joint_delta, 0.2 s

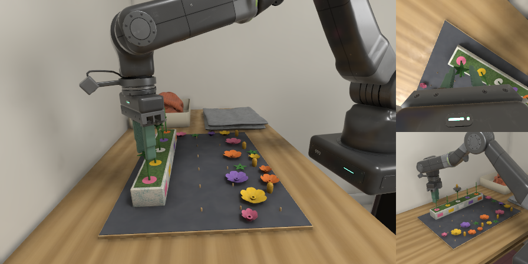R joints -13 57 49 0 74 -15, 724 91 128, 0 0 -100, 48 -88 0, 34. Torso joints 441. Camera 673 522 309, -14 -94 -33, -99 16 -3

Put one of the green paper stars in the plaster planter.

R499501500500499501509
